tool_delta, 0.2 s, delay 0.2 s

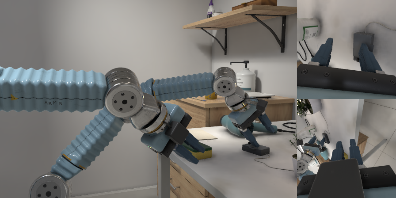R 97 197 616, 65 64 41, -54 77 -34, 17. L 357 236 908, 59 79 17, -76 62 -21, 60. Camera 290, 0 13 99, 100 1 0

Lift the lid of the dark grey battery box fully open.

R500500500 L540548470491500500501
